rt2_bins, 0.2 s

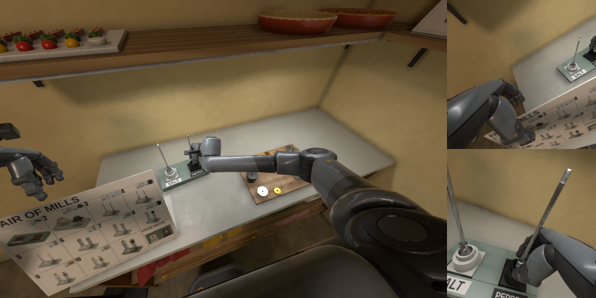R 627 -6 88, 1 34 -94, 100 0 1, 23, tips 17 28 124, 25 67 125, 6 68 125, -13 41 64. L 433 356 337, -34 -9 -94, -90 -26 35, 59, tips 17 -9 124, 27 -85 125, 6 -85 125, -16 -85 121. Base. Head -16 47. Camera 127 -22 677, 66 -19 -73, -28 -96 0

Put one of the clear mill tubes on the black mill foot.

0 128 128 128 128 128 128 194 128 128 128 128 128 128 128 127 128 128 128 129 128 128 128 128 128 128 96 128 128 128 128 128 128 128 128 128 128 128 128 128 128 128 128 128
